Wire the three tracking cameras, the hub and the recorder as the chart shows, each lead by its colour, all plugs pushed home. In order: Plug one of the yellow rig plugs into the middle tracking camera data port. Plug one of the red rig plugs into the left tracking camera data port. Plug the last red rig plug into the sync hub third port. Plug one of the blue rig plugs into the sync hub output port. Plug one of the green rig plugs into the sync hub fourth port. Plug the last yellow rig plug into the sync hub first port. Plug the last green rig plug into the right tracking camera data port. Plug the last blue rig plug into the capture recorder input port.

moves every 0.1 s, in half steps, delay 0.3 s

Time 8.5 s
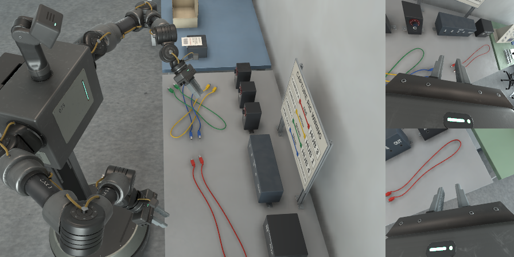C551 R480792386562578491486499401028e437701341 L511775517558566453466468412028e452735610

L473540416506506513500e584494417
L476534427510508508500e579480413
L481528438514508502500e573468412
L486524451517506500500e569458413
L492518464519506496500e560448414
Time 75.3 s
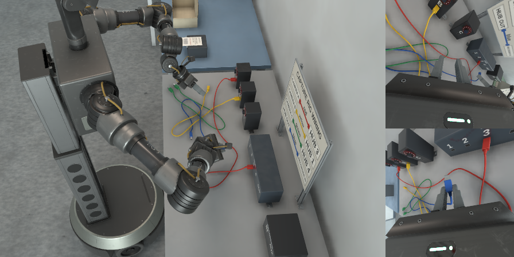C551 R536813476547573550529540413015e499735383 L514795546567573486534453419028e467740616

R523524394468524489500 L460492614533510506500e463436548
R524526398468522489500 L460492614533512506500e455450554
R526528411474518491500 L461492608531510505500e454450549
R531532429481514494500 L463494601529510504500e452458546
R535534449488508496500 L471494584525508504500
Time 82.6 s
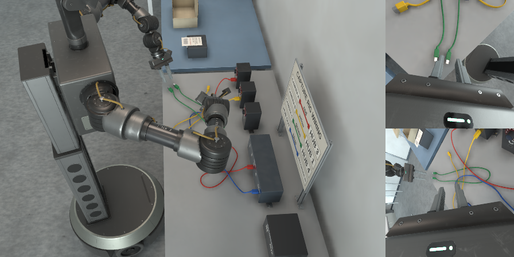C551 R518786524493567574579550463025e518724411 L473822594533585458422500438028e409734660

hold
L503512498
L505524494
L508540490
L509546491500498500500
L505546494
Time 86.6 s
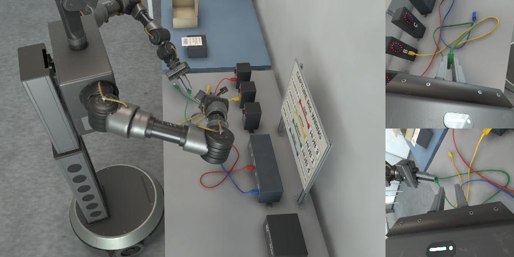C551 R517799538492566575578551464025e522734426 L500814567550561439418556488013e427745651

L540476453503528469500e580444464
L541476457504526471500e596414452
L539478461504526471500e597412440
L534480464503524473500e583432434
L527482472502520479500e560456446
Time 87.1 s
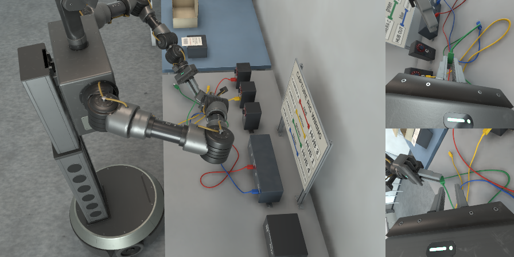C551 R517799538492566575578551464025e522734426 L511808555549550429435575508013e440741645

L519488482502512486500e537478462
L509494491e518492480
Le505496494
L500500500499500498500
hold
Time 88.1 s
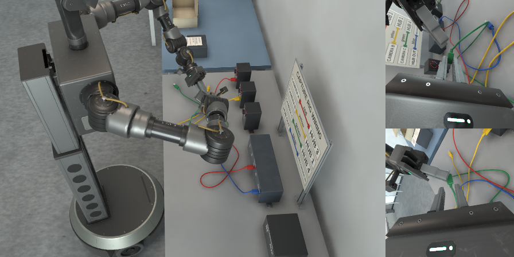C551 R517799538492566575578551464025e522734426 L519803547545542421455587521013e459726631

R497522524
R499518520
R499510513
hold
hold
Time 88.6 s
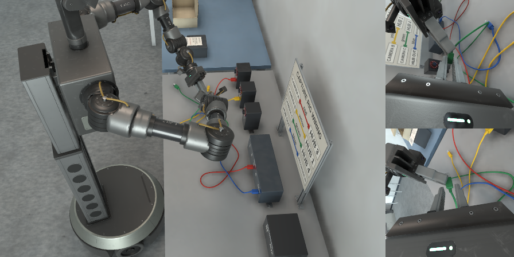C551 R517804543492566574579550463025e522738431 L519803547545542421455587521013e459726631

R499498498500500500475
hold
R500500500
hold
hold
hold
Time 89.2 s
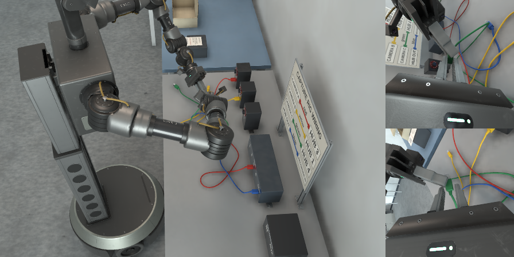C551 R517805544492566574579550463024e522739433 L519803547545542421455587521013e459726631

L499498498500500500515
hold
hold
hold
L500500503
L495496511
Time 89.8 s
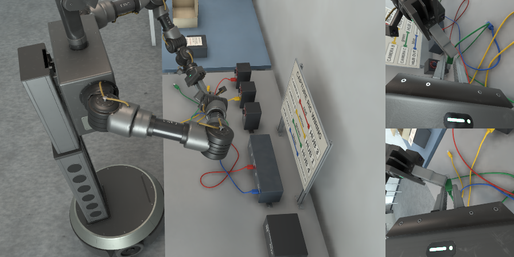C551 R517805544492566574579550463015e522739433 L519803547545542421455587521027e459726631

R501500494499502498500 L489490522501500502500
R506502481498506497500 L483486539503498505500
R512506462494514495500 L482486551505496511500e470472533
R520514437491522494500 L490498556510494518500e471472532
R525518417487528492500 L501508553513492525500e480476524
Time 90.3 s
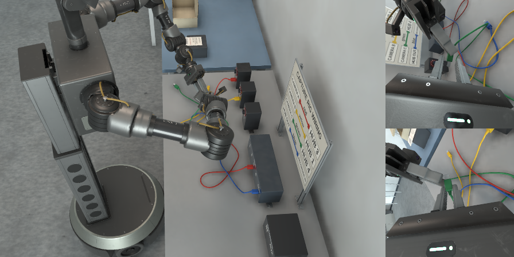C551 R517805544494567574579549463015e522739433 L517802550544543421454587521028e458725632

R531522401484534491500 L510518549516490530500e491480511
R534520398485536489500 L512520545517490532500e498482501
R532522399485536489500 L512524545518488533500e507482493
R531522398483536490500 L510524546518488533500e509486491
R531518398483536490500 L513520547517488532500e514486485
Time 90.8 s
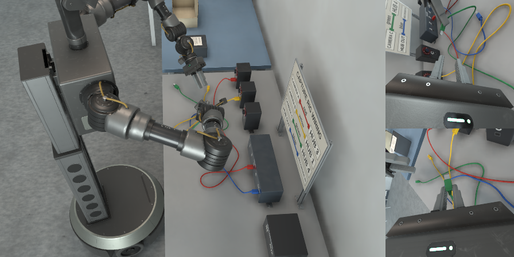C551 R523809525514573567571540442015e520737421 L517803563540558429438574525028e452718638

R531518398485536489500 L512524548518488533500e521488478
R529522395485536489500 L512524548518488533500e525492473
R530520393483536490500 L512520545518488533500e527490472
R532520395483536490500 L509520545518490533500
R530518396483536490500e486496473 L509522548518490533500
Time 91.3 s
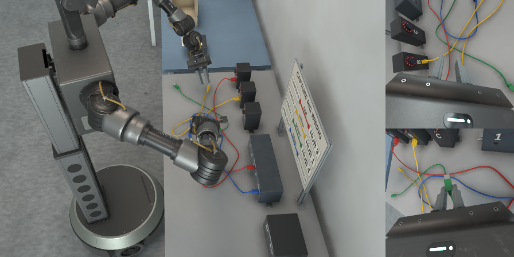C551 R531814500539578549552525418015e515736407 L520809575527577442417549527028e454715636

R529518395485536489500e486494473 L511526551517488532500
R529518395485536489500 L513528554519488531500
R529520399486534490500 L514536559518490529500e540532445
R530522406485530493500 L516540557516490526500
R534528423488522494500 L513538550512492521500
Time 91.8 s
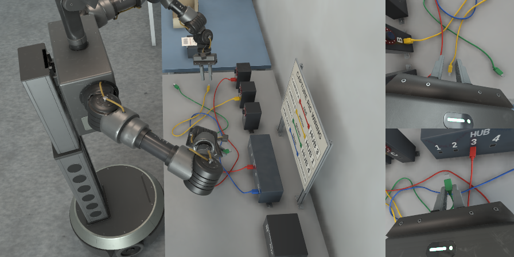C551 R538818474557579523526510404015e510735398 L522815586508590456405520523028e462714627

R536534440492516496500 L511528536508496514500
R536536460 L505514518505498507500
R534532476499502498500
R527524486 L500500503
R517516493
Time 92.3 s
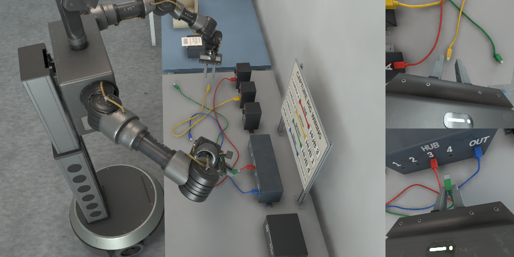C551 R546825454564577504506500400015e507737393 L525823598494594466402500518028e471723614

R510508498
R504504499
hold
hold
hold
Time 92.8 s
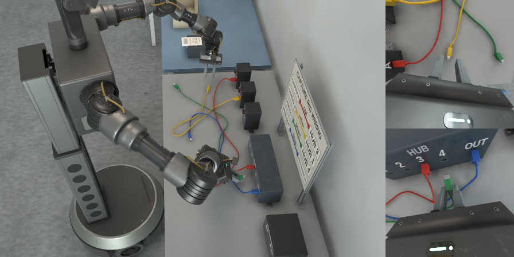C551 R552830452564576503506499400015e505739392 L526823599494594466402500518028e471723612

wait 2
R510500500 L499512496
R523498501 L499524491500498500500
R536498502 L498540487
R541498503e513494518 L499546488500496500500
R538500502500502500500e514492517 L499548491
R531498503 L499540496
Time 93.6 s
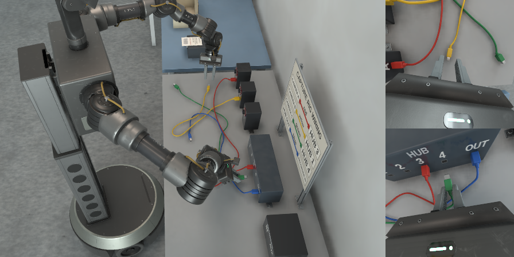C551 R554830452564576503506500400015e506739393 L525825598494594466402500518028e471725612

R523498501 L499530498
R516498501 L500520500
L500510500
L500504500
R506498501502500499500 L500502500
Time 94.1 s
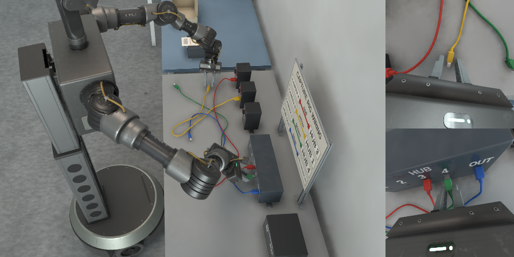C551 R562830452564577503505500400015e508738396 L525835596494594466401500516028e472734609

L500502500500500500472
hold
hold
hold
hold
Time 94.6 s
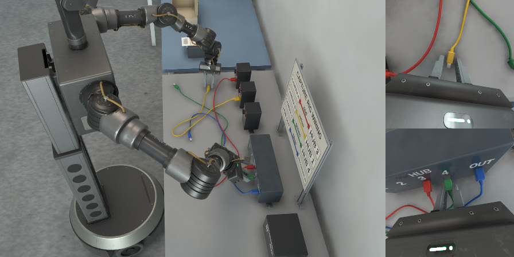C551 R563830452564577504505500400015e508737396 L525836596495594466401500516028e472735608

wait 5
R508500501
R511500502
R514500502
R518502502
R521502502
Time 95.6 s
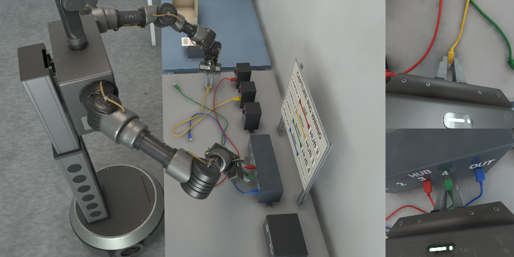C551 R563830452564577504505500400015e508738396 L525836596495594466401500516013e472735608

R523504501
hold
R512502499
R507500500
R500500500
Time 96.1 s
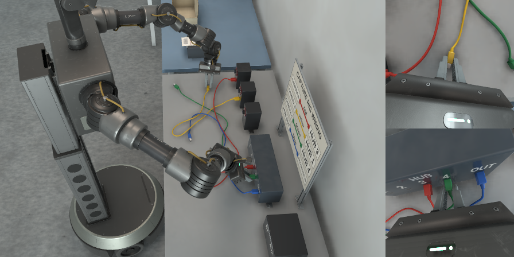C551 R565830452564577504505500400015e509738397 L525836596495594466401500516013e472735608

R497498500
R496498501
hold
R496498501
hold
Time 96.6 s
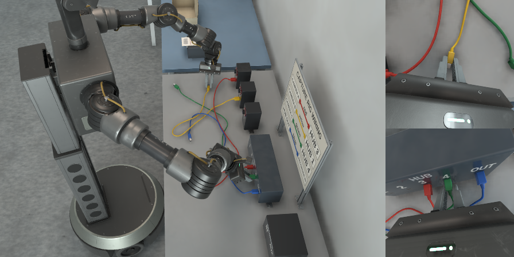C551 R565830452564577504505500400015e509738397 L525836596494594466401500516013e472735608

hold
R496498501500500500510
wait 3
R494492499 L500494500
R487482499 L500484500
R473468507501498502500 L499470496499502498500
R457456518504496502500 L498456490498504497500
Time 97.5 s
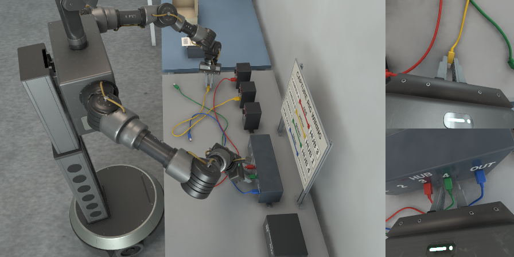C551 R564830452564577504505500400025e509738397 L525836596495594466401500516013e472735608

R447448539511492502500 L496450481494510492500
R441454563516488506500 L496454466491516487500
R441462583522484507500e505486504 L494462453487522482500
R443466596526482509500 L494468446485524479500
R442468602527482511500 L493468444484526477500
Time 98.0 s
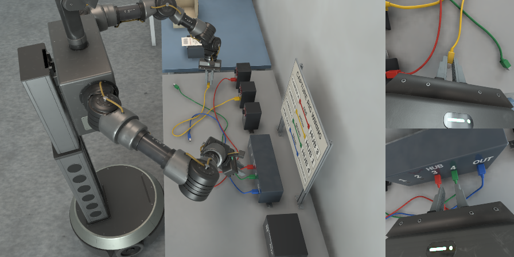C551 R555821457563577510509506401025e507734393 L525828593497593464402504521013e471727612

R441466604527480511500 L490468441484526477500
R440468603527480511500 L490468441484526477500
R442468602529480509500 L490470441483526475500
R441468600529480509500e511510526 L493470441483526475500
R440466603529480509500 L492470442484526477500
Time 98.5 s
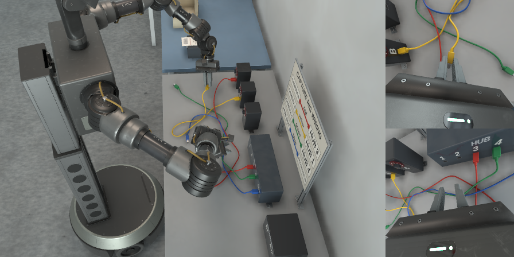C551 R540812482553577535522527407025e509733395 L523820580505588453411525539013e467720620

R442464602526480509500 L490470441484528477500
R439464601529480509500 L490470441486528476500
R441464600529480509500 L490470441486526476500
R438466600529480509500e514528544 L489468439484526477500e504486495
R444468598526482509500 L489470442484526477500e512478482
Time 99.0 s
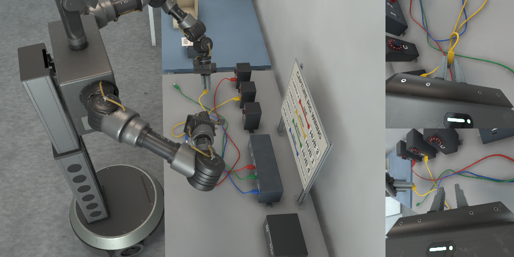C551 R526804507539570560534550420025e512736402 L521812565510580440430548552013e464718624

R453478589522484507500 L489472446485524479500e518468470
R469490578516488506500 L492478457487520482500e517474471
R486506564511494505500 L493484469491514487500e512484479
R499512547506498501500 L495490482494508492500e505490489
R503514532 L497496492498504497500
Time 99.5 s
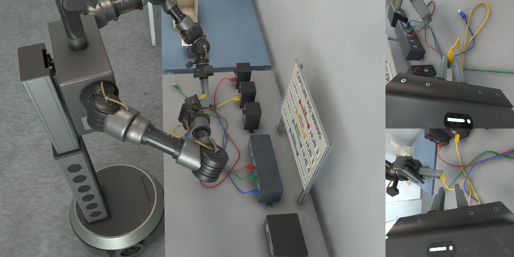C551 R512797531524557578540568438025e516743414 L519805551510569429453567558013e466714621

R503510518
hold
L500498500
hold
hold
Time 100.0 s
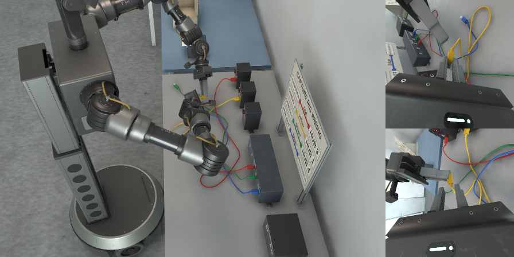C551 R512799540522555581541570441025e518748423 L518803548510566426460571558013e468711618

R501504504 L500500500
R502508510501500502500
R504512517
R507514520
R509518523
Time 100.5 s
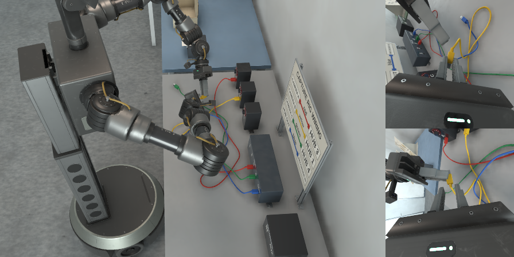C551 R512800540522555581541570441025e518748423 L518803548510567426460571558013e468711618

R509516523
R507514520
R505510514503500500500
hold
hold
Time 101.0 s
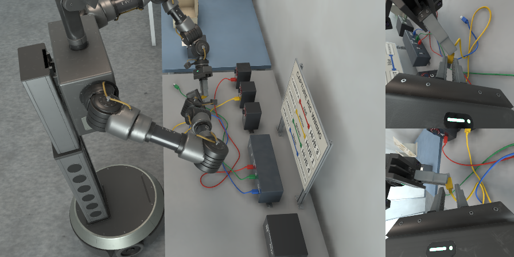C551 R514804545522554581540571442025e518751428 L518803548510567426460571558013e468711618

hold
R500500500499500498475
hold
hold
hold
L500500500500500500515
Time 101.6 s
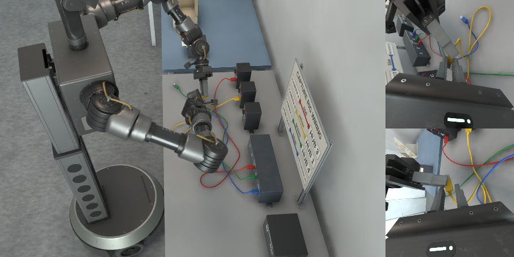C551 R514805547522554582540571443025e517753429 L518803548510567426460571558013e468711618

hold
hold
hold
L498498501
R499500498 L498490511
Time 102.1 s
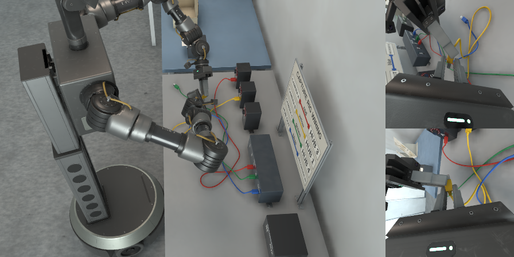C551 R514805547522554581541571442015e517752429 L518803548510567426460571558027e468711618

R501502494498500501500 L496480522500498500500
R507506485494504499500 L495470535497494502500
R515510470488508496500 L491466540496488505500e468484545
R524516451478514493500 L490472538493478507500e460496555
R533522435471520491500 L491482529490470510500e459510556
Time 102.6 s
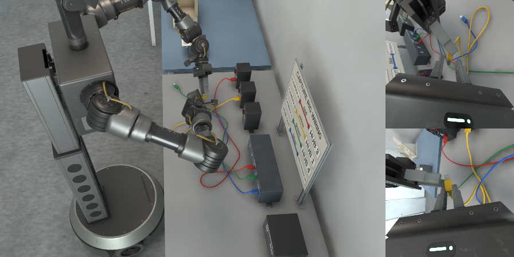C551 R515805546522554581540571442015e517752429 L518801550511566426459571558028e467709620

R539526426468522489500 L490492521488464511500e454526559
R541528423468522489500 L492494520486462512500e456528553
R542528420466522490500 L491496519488462514500e457526547
R540526418466524490500 L491494519488464514500e455526544
R540526418465524488500 L492494520488462511500
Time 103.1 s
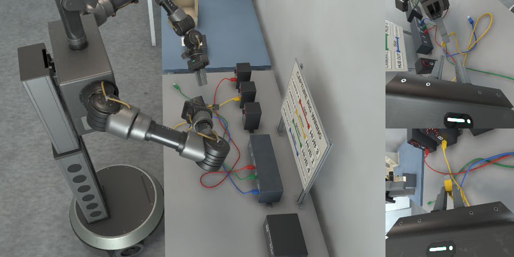C551 R522810532537567565535554424015e519747427 L516796558523562425443571541028e457710632

R539528419465524488500 L490496521488462511500
R542524420465524488500e516474557 L492494520486464512500
R540524418465524488500e513480564 L492496520486464512500
R543524419466524487500e510488564 L492496520486462512500
R541524425469522490500e507492556 L490496521489462512500e460526530
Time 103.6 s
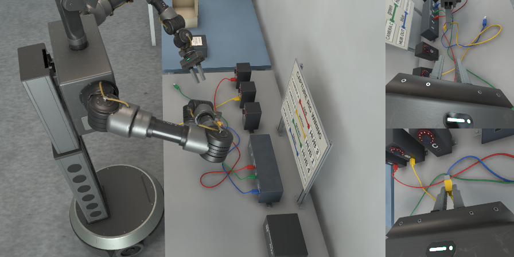C551 R531817512553577536523528407015e522740431 L514795563540557429427567512028e446716643

R540528435475516493500e502498530 L490496521489462512500e455534527
R541534447484512494500e498506501 L492496523488462511500
R541538461490506497500 L490496521486464512500
R538536474 L492496520488464511500
R529528482 L490496521489462512500
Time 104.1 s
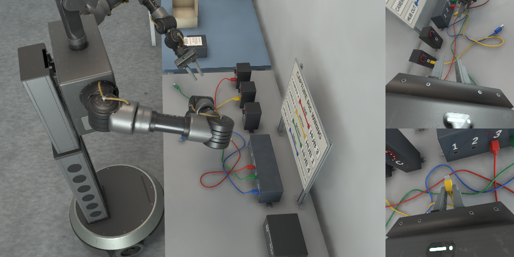C551 R541823494563577507508503400015e524737442 L512794569556555439421558480028e437721650

R520518491 L489498522488462511500
R512508496 L489496522486462512500
R506504498 L487498524486462512500
L489498522488462514500
L489498522489464512500e497494502
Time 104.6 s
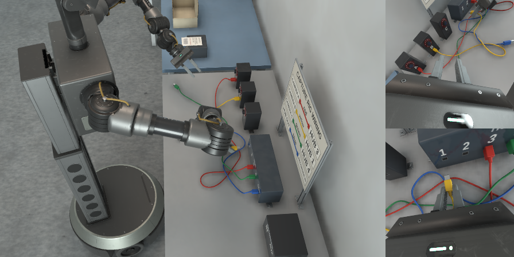C551 R549830489564577504506500400015e523739437 L509793574568556453427547450028e431724653

L489496522488464511500e502488499
L487498524488464511500
L488498525488462511500
L487498524489462512500
L489498522488462514500
